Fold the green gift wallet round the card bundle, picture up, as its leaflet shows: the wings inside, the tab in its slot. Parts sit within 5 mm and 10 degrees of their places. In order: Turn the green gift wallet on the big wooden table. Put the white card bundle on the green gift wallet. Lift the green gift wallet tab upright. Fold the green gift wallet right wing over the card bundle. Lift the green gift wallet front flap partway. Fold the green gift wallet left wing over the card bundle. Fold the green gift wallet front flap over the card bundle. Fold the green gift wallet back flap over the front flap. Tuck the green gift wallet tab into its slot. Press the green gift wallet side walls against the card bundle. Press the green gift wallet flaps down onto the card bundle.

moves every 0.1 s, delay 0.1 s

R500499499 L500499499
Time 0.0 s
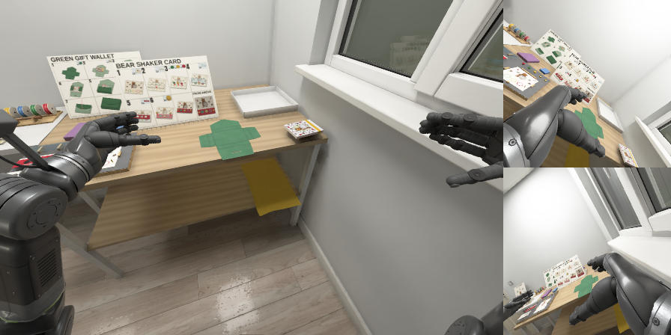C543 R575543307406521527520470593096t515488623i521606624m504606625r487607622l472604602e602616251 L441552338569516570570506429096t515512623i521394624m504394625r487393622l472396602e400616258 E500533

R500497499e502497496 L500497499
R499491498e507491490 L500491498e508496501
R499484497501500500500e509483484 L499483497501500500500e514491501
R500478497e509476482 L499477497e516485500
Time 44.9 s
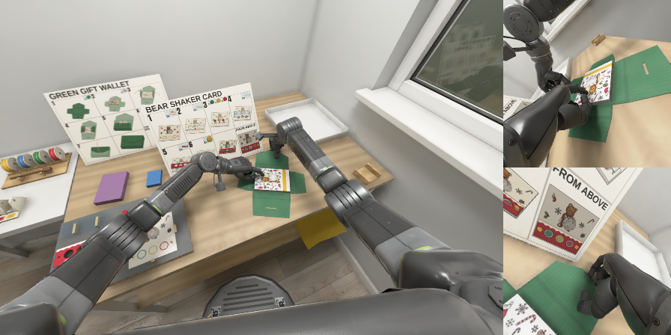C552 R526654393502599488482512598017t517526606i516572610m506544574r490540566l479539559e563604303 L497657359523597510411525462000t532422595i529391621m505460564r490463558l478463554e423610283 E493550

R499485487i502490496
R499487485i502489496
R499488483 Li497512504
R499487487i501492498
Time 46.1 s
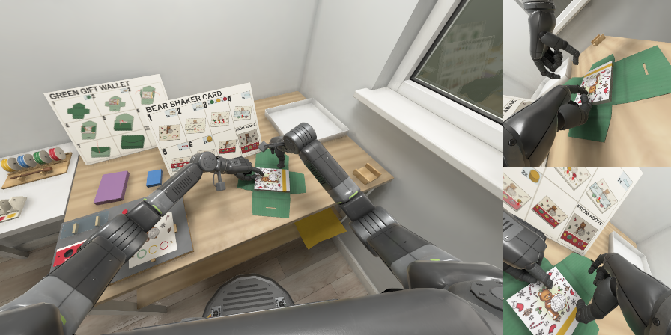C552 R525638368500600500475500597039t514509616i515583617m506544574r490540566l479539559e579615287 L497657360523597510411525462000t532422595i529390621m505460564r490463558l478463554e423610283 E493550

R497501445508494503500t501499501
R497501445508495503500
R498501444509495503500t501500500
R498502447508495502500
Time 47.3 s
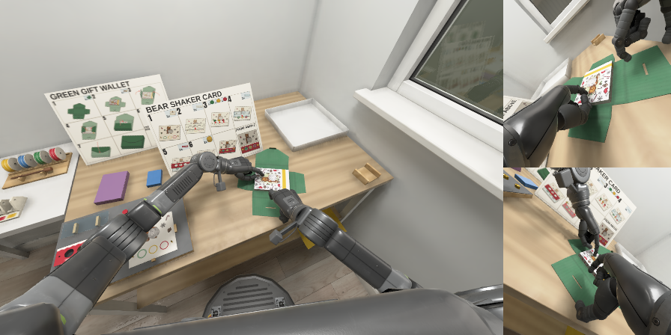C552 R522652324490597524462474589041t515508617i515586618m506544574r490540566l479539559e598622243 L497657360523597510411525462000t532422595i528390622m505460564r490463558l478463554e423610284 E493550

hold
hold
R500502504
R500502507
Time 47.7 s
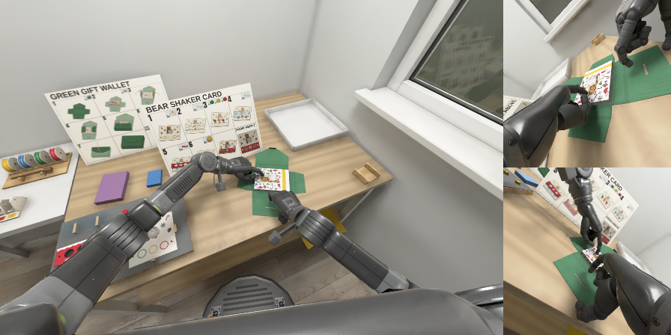C552 R522654325490597524462474589041t515509617i515586618m506544574r490540566l479539559e597622243 L497658360523597510411525462000t532422595i529390621m505460564r490463558l478463554e423610284 E493550

R500502509
R499502509500501500500t500499500
R500502507
R500502505
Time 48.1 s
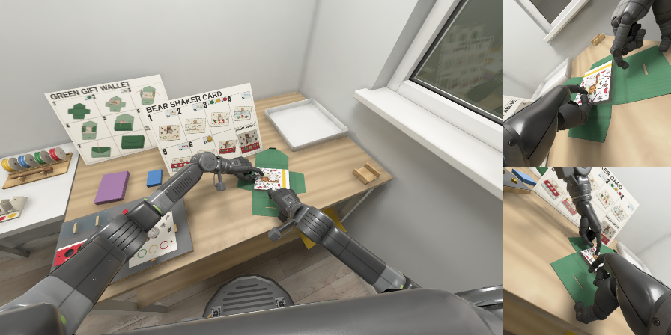C552 R522654327491597523463475589044t516506617i515586618m506544574r490540566l479539559e597623245 L497658360523597510411525462000t532422595i528390621m505460564r490463558l478463554e423610284 E493550

R500499504
R500494504t499503500 Li499512504
R500488505
R500483506t499504500
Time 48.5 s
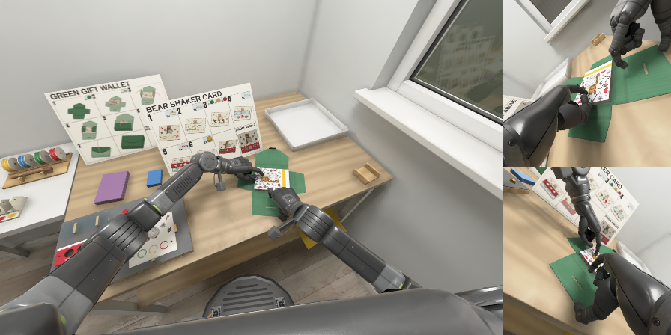C552 R522653327491597523463475589044t516505618i515586618m506544574r490540566l479539559e596623245 L497658360523597510411525462000t532422595i529390621m505460564r490463558l478463554e423610284 E493550

R500482508t498505499 Li499512504
R500482509t498506499
R500484511
R500485513t498507498
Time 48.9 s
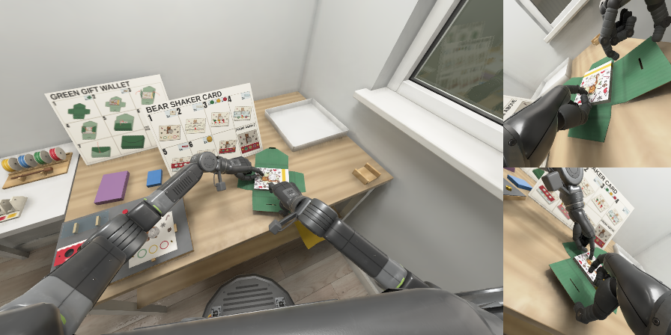C552 R522646329491597523463475589044t516505618i515586618m506544574r490540566l479539559e597622249 L497658360523597510411525462000t532422595i528390621m505460564r490463558l478463554e423610284 E493550

R500486514
R502487511t500500499
R509485501t501497501 Li500512504
R517486492
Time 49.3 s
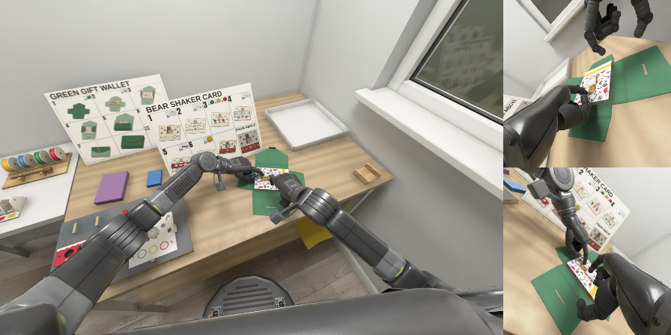C552 R523641333490597524463474589039t514511616i515586618m506544574r490540566l479539559e597622253 L497658360523597510411525462000t532422595i528390621m505460564r490463558l478463554e423610283 E493550

R526490499501497498500
R532494515502495496500
R532500532503493495500 Li500512503
R529505542503492495500
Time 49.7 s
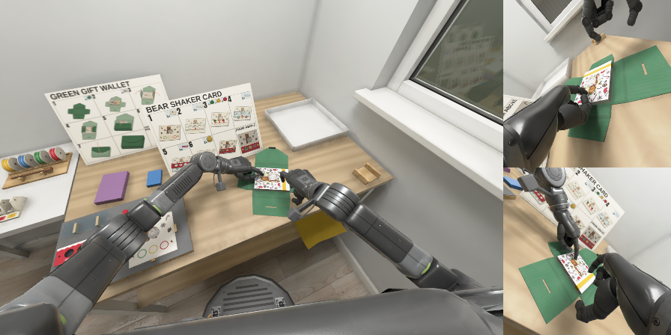C552 R534637335493596525458474587041t515508617i515586618m506544574r490540566l479539559e606615253 L496658360523597510411525461000t532422595i528390622m505460564r490463558l478463554e423610284 E493550

R527507546503492495500
R527507546503492494500
R527507545504492494500
R526508542504493495500
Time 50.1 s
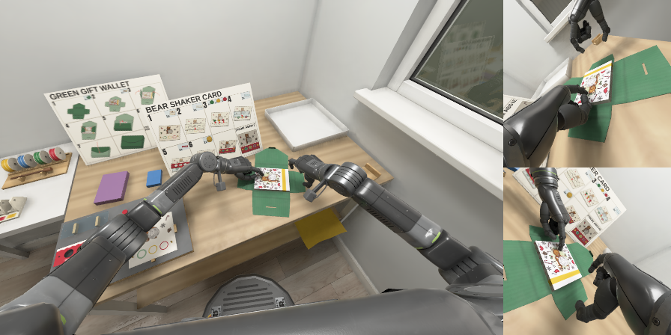C552 R546640353497596529446475580041t515508617i515586618m506544574r490540566l479539559e613605262 L496658360523597510411525461000t532422595i529390621m505460564r490463558l478463554e422610283 E493550

R521514533503495496500 Li500512504
R513521522502496497500
R505526511
R500526504
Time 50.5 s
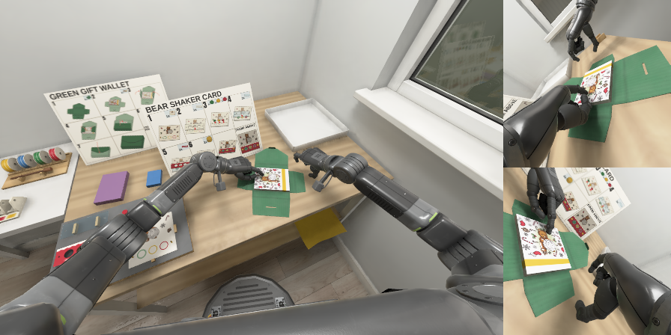C552 R554647366500595532439475575041t515508617i515586618m506544574r490540566l479539559e614601269 L496658360523597510411525461000t532422595i529390621m505460564r490463558l478463554e422610283 E493550

R498521500
R497514499
R498507499
hold
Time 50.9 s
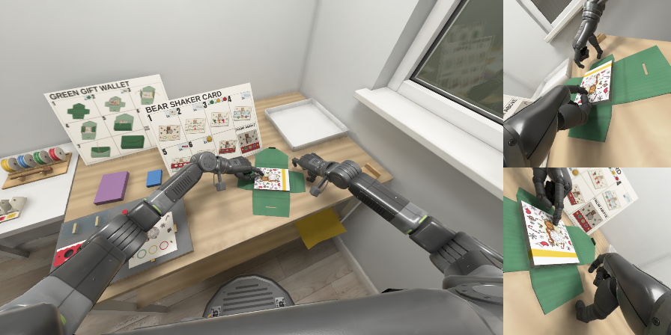C552 R553654366500595532439474575041t514508617i515586618m506544574r490540566l479539559e611604269 L496658360523597510411525461000t532422595i529390621m505460564r490463558l478463554e422610283 E493550

R499503500
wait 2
R498503502t502499500 L498512498
R496503505500499500500t502499501 L498514498
R493504504
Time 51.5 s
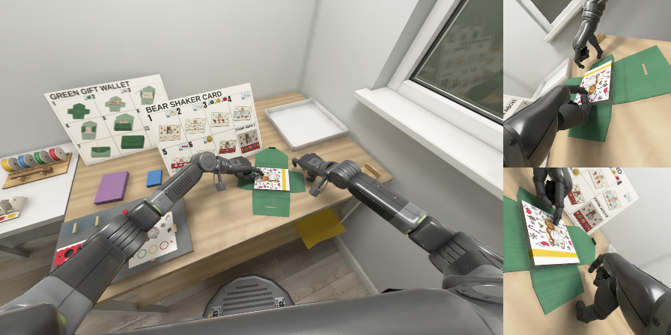C552 R553654367500595532439475575042t514508617i515586618m506544574r490540566l479539559e611604269 L496658360523597510411525461000t532422595i529390621m505460564r490463558l478463554e423610284 E493550

R491504503
R490504502
R490504501 L498513497
R493504500
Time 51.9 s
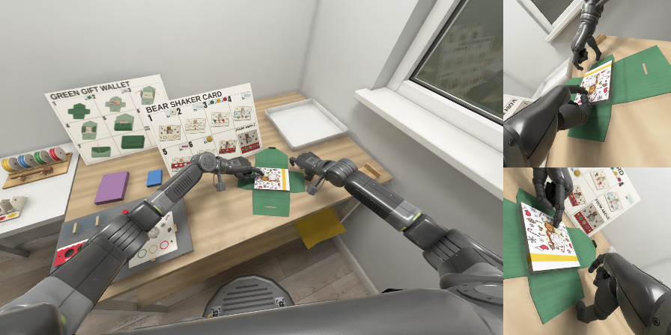C552 R551654368501595532438475574042t513508617i515586618m506544574r490540566l479539559e609605271 L497658361524597511412526461000t532422595i529390621m505460564r490463558l478463554e423610284 E493550

R495503500t505500500
R496500501
R496495500t507501500
R495488500t507501500 Li500513503
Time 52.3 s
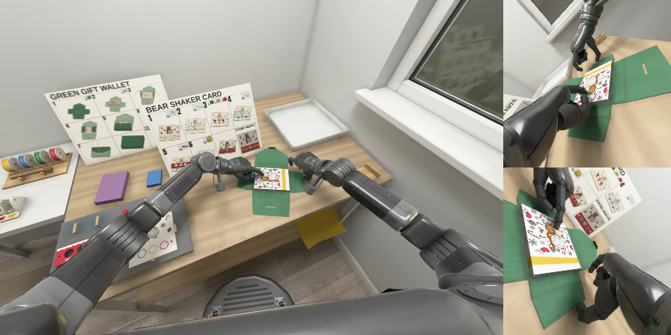C552 R549654368501595532438476574043t512507617i515586618m506544574r490540566l479539559e608606272 L496658360524596511412526461000t532422595i529390621m505460564r490463558l478463554e423610283 E493550

R493484500
R489483501t508502499
R486485501t508503499 Li500514504
R487490500 Li500515504
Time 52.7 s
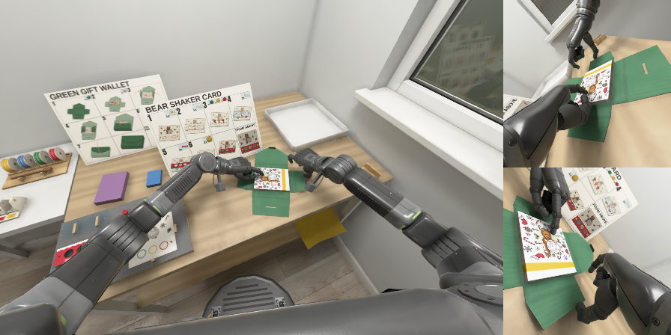C552 R548649368501595532438475574043t513506618i515586618m506544574r490540566l479539559e609605272 L496658360524596511412526461000t532422595i529390620m505460564r490463558l478463554e422610283 E493550

Rt508503499
hold
Rt506500500
Li499515505
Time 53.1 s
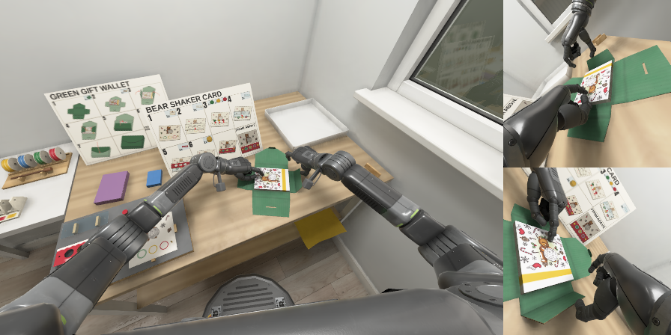C552 R546646368501595532438475574040t517510617i515586618m506544574r490540566l479539559e608605273 L497658360524596511412526461000t532422595i529390620m505460564r490463558l478463554e423610283 E493550

Rt504499500
R501502501t504499500
R509500502t504498500
R515503503 Li500515505
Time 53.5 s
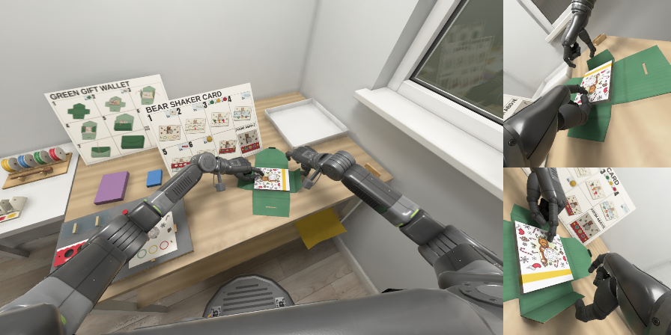C552 R546646368500595532438475574040t517510617i515586618m506544574r490540566l479539559e608605273 L497658360524596511412526461000t532422595i529389621m505460564r490463558l478463554e423610283 E493550

R517510502t501498501
R513517501t497500501
R506518500t495500500 Li499516505
R495513501t496501500
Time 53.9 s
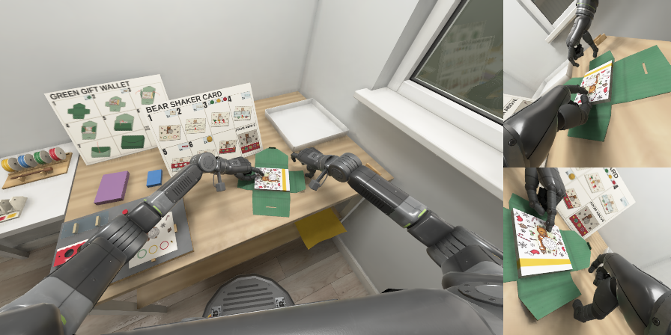C552 R552650369500595532438475574042t519507617i515586618m506544574r490540566l479539559e611603272 L497658360524596511412526461000t532422595i529389621m505460564r490463558l478463554e423610283 E493550

R484506502
R478501502t499500500
R477499502
R481497502
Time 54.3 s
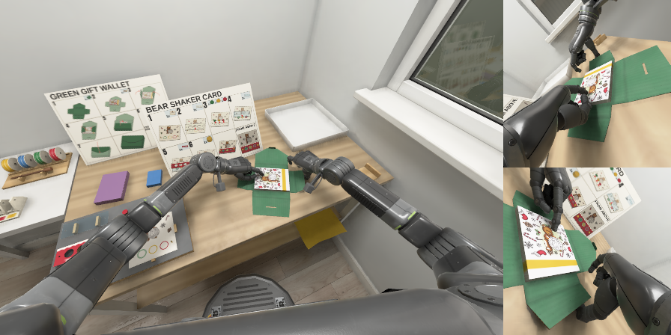C552 R548654369500595532438475574041t515508617i515586618m506544574r490540566l479539559e607607272 L497658360524596511412526461000t532422595i529390621m505460564r490463558l478463554e423610283 E493550

R486494502
R489491501
R490490501
R490491501t502501500 Li499516504
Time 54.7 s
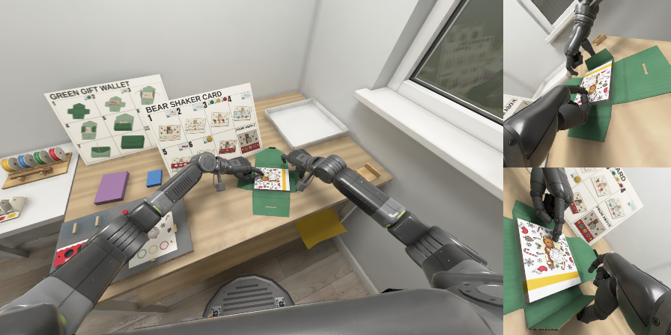C552 R542651370500595532438475574042t514508617i515586618m506544574r490540566l479539559e603609274 L497658360524596511412526461000t532422595i529390621m505460564r490463558l478463554e423610283 E493550

R489493501
R488494501
R487496502
R487496502t503501500
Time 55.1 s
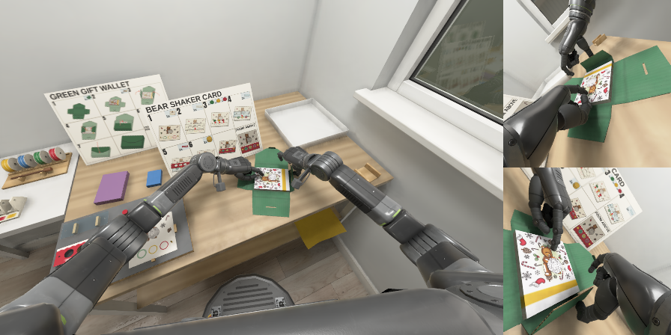C552 R538648370500595532438475574042t514508617i515586618m506544574r490540566l479539559e601610276 L497658360524596511412526461000t532422595i529390621m505460564r490463558l478463554e423610283 E493550

R488494501
R488494501
R487498502
R486504502
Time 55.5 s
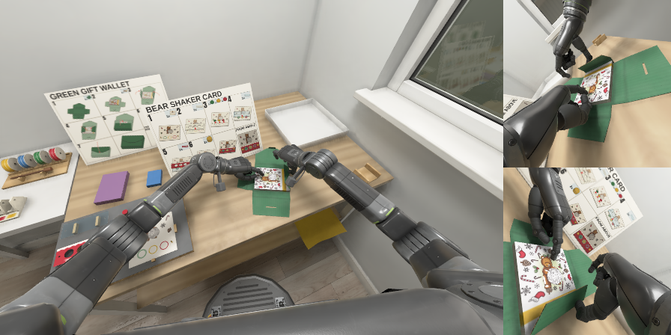C552 R533646370500595532438475574041t516509617i515586618m506544574r490540566l479539559e598611278 L497658360524596511412526462000t532422595i529390621m505460564r490463558l478463554e423610283 E493550

R490508501t501500500
R494508500
R497505500
hold
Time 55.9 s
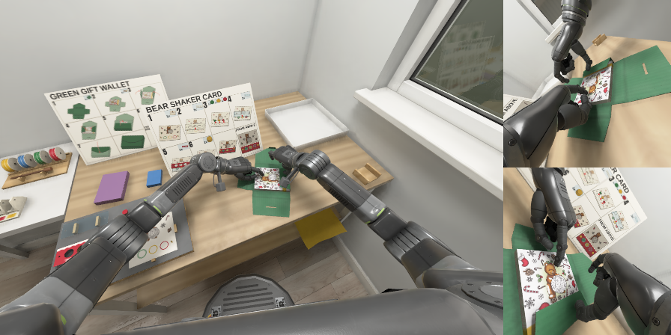C552 R529648370500595532438475574041t516509617i515586618m506544574r490540566l479539559e595613278 L497658360524596511412526461000t532422595i529390621m505460564r490463558l478463554e423610283 E493550

Li499516505
Rt500499500
hold
hold
R500501501t500499500
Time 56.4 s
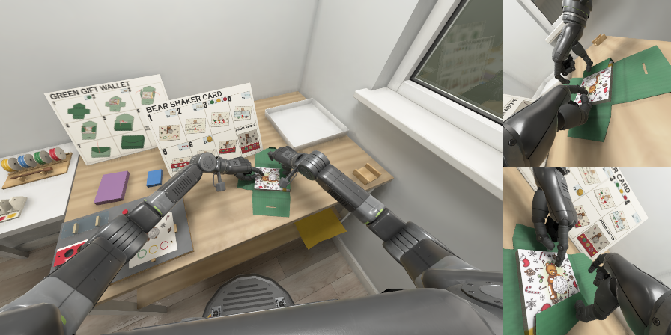C552 R528648371500595532438475574041t516509617i515586618m506544574r490540566l479539559e595613278 L497658360524596511412526462000t532422595i529390621m505460564r490463558l478463554e423610283 E493550

hold
R500501501
Rt499499500
hold
